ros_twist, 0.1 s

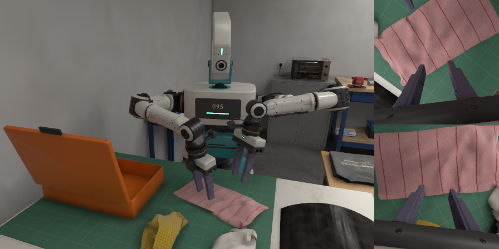R 494 -8 70, -16 14 -98, 69 73 -1, 51. L 398 110 93, 13 -17 -98, -80 -60 0, 47. Base. Camera 1317 96 629, -92 -19 -34, -19 98 -1

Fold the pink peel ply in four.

right_twist: {linear: {x: -0.020, y: -0.058, z: 0.023}, angular: {x: -0.04, y: -0.03, z: -0.57}}
right_gripper: {position: 0.050}
left_twist: {linear: {x: 0.083, y: 0.029, z: 0.012}, angular: {x: 0.08, y: 0.02, z: -0.58}}
left_gripper: {position: 0.047}
cmd_vel: {linear: {x: 0.000, y: 0.000}, angular: {z: 0.00}}
